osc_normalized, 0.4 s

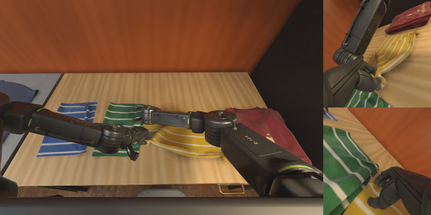R 542 84 804, 5 1 -100, 99 15 5, 36, tips 13 15 104, 18 64 106, 3 64 105, -11 65 102, -23 66 92. L 338 73 918, -11 -9 -99, -82 57 4, 0, tips 15 -44 101, 18 -48 106, 4 -32 102, -11 -39 102, -23 -39 91. Base. Head 0 54. Camera 127 1 1479, 58 0 -81, 0 -100 0

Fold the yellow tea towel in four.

[0.001, -0.001, -0.049, 0.000, 0.000, 0.000, 0.06, 0.000, 0.000, 0.000, 0.000, 0.000, 0.000, 0.000, 0.000, 0.000, 0.000, 0.000, 0.000, 0.000, 0.000, 0.000, 0.000, 0.000, 0.000, 0.000, 0.000, 0.000, 1.00, 0.000, 0.000, 0.000, 0.000, 0.000, 0.000, 0.000, 0.000, 0.000, 0.000, 0.000, 0.000, 0.000, 0.000, 0.000, 0.000, 0.000, 0.000, 0.000, 0.000]
